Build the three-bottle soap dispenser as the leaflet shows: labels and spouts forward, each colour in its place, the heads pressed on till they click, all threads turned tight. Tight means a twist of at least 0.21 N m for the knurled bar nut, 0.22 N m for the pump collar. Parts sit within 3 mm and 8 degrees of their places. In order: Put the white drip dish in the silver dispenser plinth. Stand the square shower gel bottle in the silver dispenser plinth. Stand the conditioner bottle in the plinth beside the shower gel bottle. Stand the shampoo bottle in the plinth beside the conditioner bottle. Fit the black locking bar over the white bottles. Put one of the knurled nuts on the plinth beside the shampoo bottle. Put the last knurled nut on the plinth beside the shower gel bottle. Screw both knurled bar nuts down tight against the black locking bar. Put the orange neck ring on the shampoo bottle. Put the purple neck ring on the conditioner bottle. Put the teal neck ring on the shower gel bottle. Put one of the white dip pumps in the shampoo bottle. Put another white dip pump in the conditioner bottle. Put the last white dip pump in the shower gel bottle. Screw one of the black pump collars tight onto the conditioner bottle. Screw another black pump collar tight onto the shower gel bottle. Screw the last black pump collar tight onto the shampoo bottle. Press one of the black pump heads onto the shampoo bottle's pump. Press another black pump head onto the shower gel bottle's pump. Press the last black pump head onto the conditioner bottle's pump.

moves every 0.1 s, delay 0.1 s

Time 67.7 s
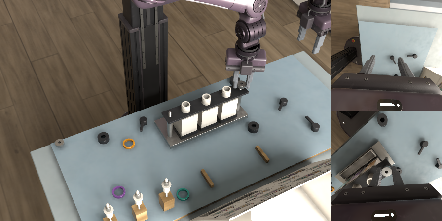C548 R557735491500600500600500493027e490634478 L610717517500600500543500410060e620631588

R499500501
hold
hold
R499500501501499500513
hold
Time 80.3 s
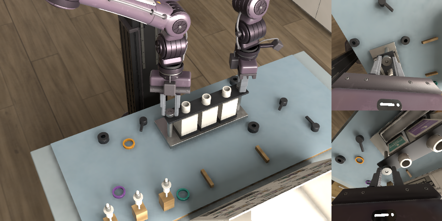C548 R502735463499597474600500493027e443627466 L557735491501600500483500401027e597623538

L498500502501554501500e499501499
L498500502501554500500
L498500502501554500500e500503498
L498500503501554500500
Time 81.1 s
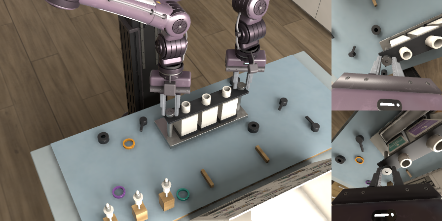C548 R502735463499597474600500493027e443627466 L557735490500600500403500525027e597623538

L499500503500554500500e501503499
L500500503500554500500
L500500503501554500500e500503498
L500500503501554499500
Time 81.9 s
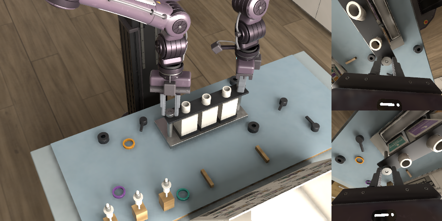C548 R502735463499597474600500493027e443627466 L556735491500600500533500594027e596622538

R500501502500500500511 L500500502500542500511
L500500501500519499500
L500500501500505499500
hold
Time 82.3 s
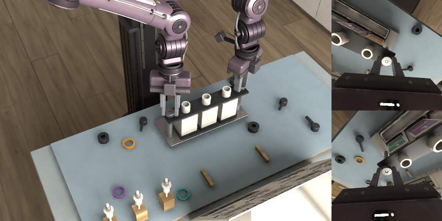C548 R502735463498597474600500493027e444627466 L557735491501600500566500575028e594619537

hold
R500499500
R500499500503500500500 L500499501500487500500
R500499501507500499500 L500499501500465500500
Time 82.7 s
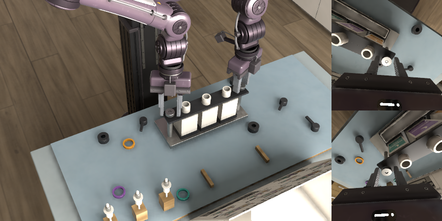C548 R502735464498597476600500493038e443628466 L557735491501600500560500580038e594620537

R499500501510501499500 L500499501500451500500
R499500501511501499500 L500499501500447500500
R500500501512500499500 L500500501499446500500e508512501
R500500502512500500500 L500500502499445500500
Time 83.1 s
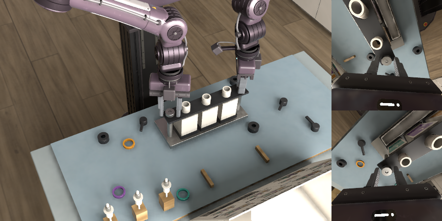C548 R502735464500600492600500492038e438630466 L557735491501600500486500599038e598626538

R500499502509501500500 L500499502500446500500
R500499502 L500499501500446500500
L500500501499445500500
L499500501499446500500e505511500
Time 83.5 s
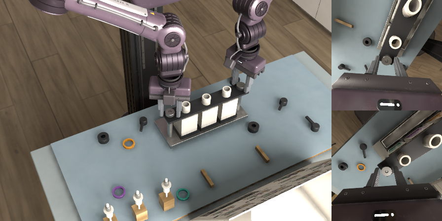C548 R502735464500600500600500492038e437631466 L557735491500600500417500556038e602632539

L499499501500446500500
L500499501500446500500
L500500501499446500500
L500500502500446500500e504510501
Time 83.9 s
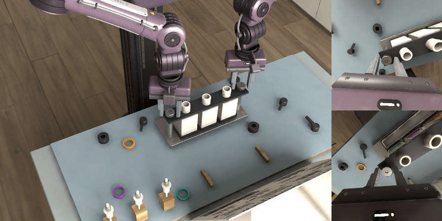C548 R502735464500600500600500492038e437630466 L557735491500600500403500477038e604637539

L500500502500446500500
L499499501500446500500e498500498
L499499501500446500500
L500499501499446500500e499501499
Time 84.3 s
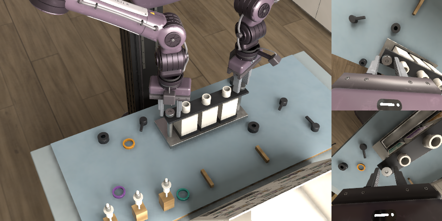C548 R502735464500600500600500492038e437630466 L557735491500600500451500413038e605639539

L500500501499446500500e499499499
L500500501500446500500e498499498
L500499501500446500500e498498498
L500499501500445500500e500501499
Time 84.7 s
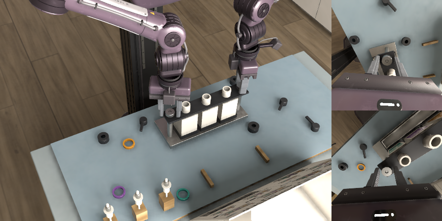C548 R502735464500600500600500492038e437630466 L557735491501600500530500405038e605638539

L499499501500445500500e500501499
L500500502500446500500e499499499
L500499502500446500500
L500499501500446500500e499499499
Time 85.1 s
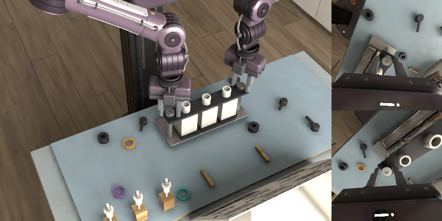C548 R502735464500600500600500492038e437630466 L557735491501600500591499459038e605639539

L500500501499446500500e499499499
L499499501499446500500
L500500502500458501500e501506500
L500500501500480500500
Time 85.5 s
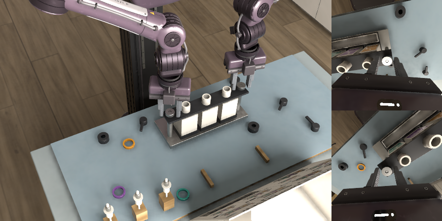C548 R502735464500600500600500492038e437631466 L557735491500600500595500532038e605639540

hold
L499499501500500500500
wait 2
L500500502
R499500501
hold
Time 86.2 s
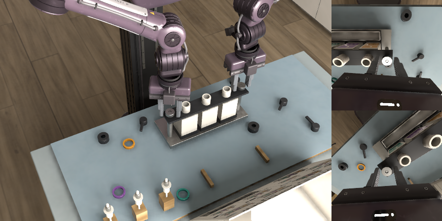C548 R502735464500600500600500492038e437631466 L557735491501600500593500536038e605639539

hold
hold
R500499502500500500478 L500499501500500500477
hold
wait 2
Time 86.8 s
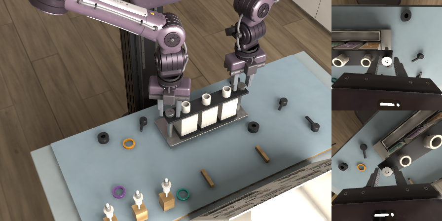C548 R502735464500600500600500492038e437631466 L557735491501600500593499536027e605639539

hold
hold
R499500501500512500500 L500499501500512500500
R499500501500534500500e499505498 L500500501500534500500
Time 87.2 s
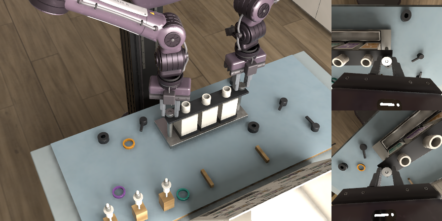C548 R502735464500600500599500489027e436631466 L557735491501600500594500534027e605639539

R499500501500549500500 L499500501500550500500
R499500501500554501500 L499500501500554500500
R499500501500554501500 L499500501500554500500
R499500501500554500500e499508498 L499500501500554500500e494488498
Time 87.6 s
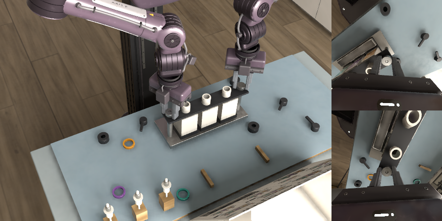C548 R502735464500600500567500426027e435635465 L557735491500600500593499462027e604635539

R499500501500554500500 L499500501500554500500
R499500501500554501500 L499500501500554500500
R499500501500554501500 L499500501500554500500e492488497
R499500501500555500500 L499500502500554499500
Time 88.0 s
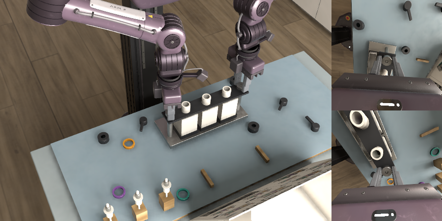C548 R502736464500600500491500400027e434639464 L557735491500600500535500406027e601629539

R499500501500555500500e500506499 L499500502500555499500
R499500501500554500500e503497500 L499500502501555500500
R499500501500554500500 L499500502501554500500
R499500501500554501500e502504499 L499500502500554500500e496497498
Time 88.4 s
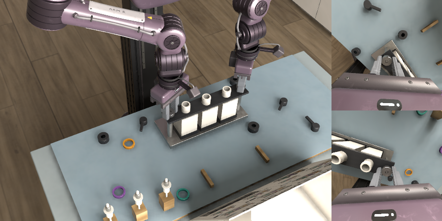C548 R502736464500600500420500439027e433640464 L557735491500600500454500411027e598624538

R499500501500555501500e505497500 L499500502500554499500
R499500501500555501500 L499500502500554499500e499503498
R499500501499554500500 L499500502501554499500
R499500501499554501500e503499499 L499500502501555500500e500502498
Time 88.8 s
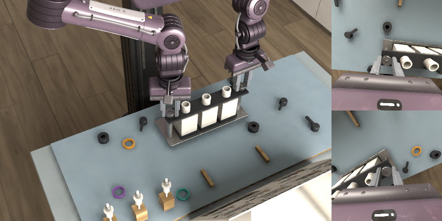C548 R502736464500600501402500518027e433641464 L557735491500600499404500473027e597623538

R499500501500554501500e506494500 L499500502501555500500
R499500501500554501500 L499500502500554500500e499502498
R499500501500554501500e502503499 L499500502500554500500e500502498
R499500501500555500500e503499500 L500500502500554499500e501504498
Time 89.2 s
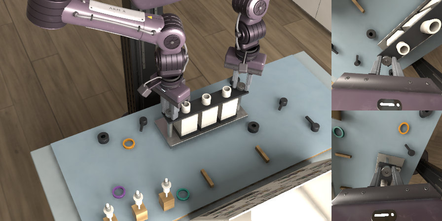C548 R502736464500600500446500584027e433640464 L557735491500600500415500553027e597623538

R499500501500555500500 L500500502500554499500
R499500501500554501500e502505499 L500500502500554500500e500503499
R499500501500554501500e504497500 L500500502500554500500e499502498
R499500501500554501500 L500500502500555499500e500503498
